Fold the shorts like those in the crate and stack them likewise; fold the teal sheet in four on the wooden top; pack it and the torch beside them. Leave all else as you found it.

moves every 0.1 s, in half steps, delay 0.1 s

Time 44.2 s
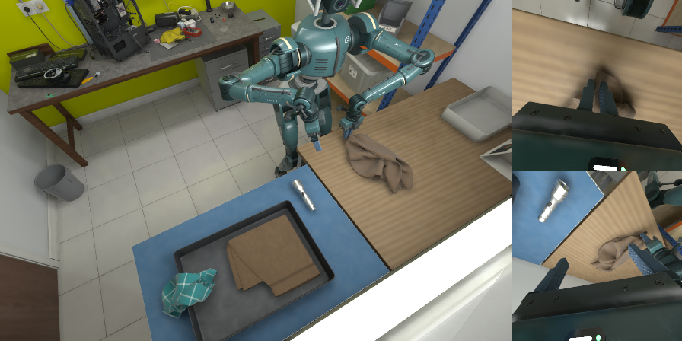C557 R554686407537593498507499600110e467649443 L609750462504600492590500543017e671660488

hold
hold
hold
hold
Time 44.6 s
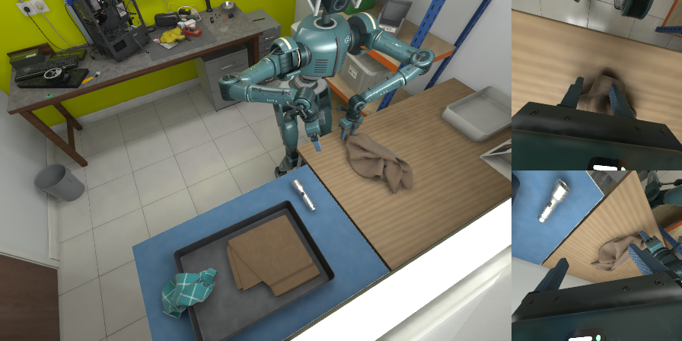C557 R554686407537593498507499600110e467649443 L609750462504600492590500543050e671660488

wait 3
Re500500500 L502460499500500500514e505468505
L504418501500500500527e514442513
L505398503e518434520
L507402502500500500520e519440524
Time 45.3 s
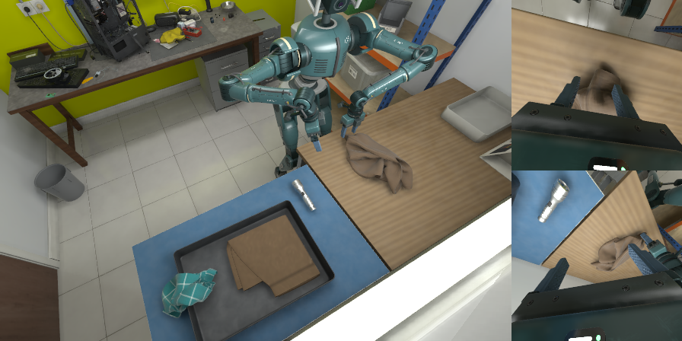C557 R554686407537593498507499600110e467649443 L610742462504600492590500543064e672654489

L516404489e518446526
L525406477502500501508e519450530
L529408469504500501500e516456529
L533406468504502501507e514460529
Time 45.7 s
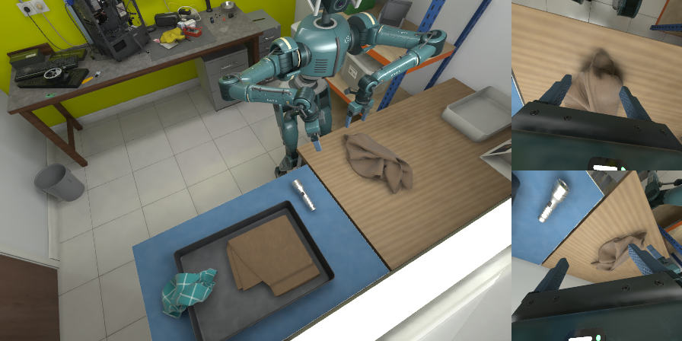C557 R554686407537593498507499600110e467649443 L613721460503600492590500543090e676642495

L531408469e509464525
L531408469502500501507e506466523
L531408469e503468520
L531408469502500501506e498468515
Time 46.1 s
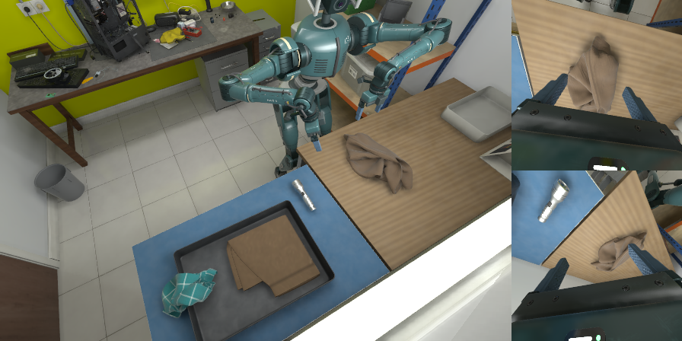C557 R554686407537593498507499600110e467649443 L620701453502600495590500543104e678634500

L533408468502500501500e492468510
L529416471502500501500
L518446483
hold
